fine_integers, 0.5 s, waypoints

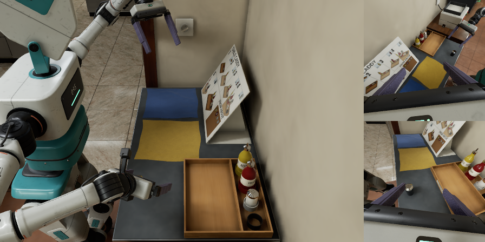R 416 -237 127, 26 68 -68, 92 -38 -3, 128. L 449 203 388, 38 -52 -76, -77 -64 5, 128. Base. Camera 534 -893 885, -1 79 -62, 100 1 -1
41593,-23748,12716,-21043,-13872,-8912,12799,44853,20348,38780,24327,-11111,8561,12800,0,0,0

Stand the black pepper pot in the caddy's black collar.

35870,-22801,9534,-18666,-15728,-8675,12799,44861,20359,38775,24340,-11111,8567,12800,-16,1,-1
